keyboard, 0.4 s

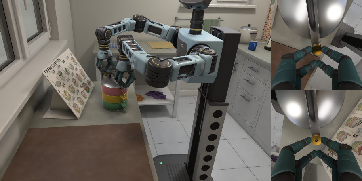R -171 459 1191, 0 100 0, -88 0 -48, 19, tips 18 -19 130, 19 17 130, -19 5 128, -19 -5 127. L -43 459 1004, 0 100 0, 88 0 48, 19, tips 19 17 130, 19 -18 130, -19 -5 127, -19 5 126. Base. Camera 636, 1 44 90, 100 -2 0

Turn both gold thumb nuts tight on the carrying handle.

R> d11 f1 e37 x15 thumb 0 -9 3 index 0 14 7 middle 0 10 5 ring 0 -10 5 L> a10 w1 e37 x14 thumb 0 10 5 index 0 -16 9 middle 0 -10 6 ring 0 10 6
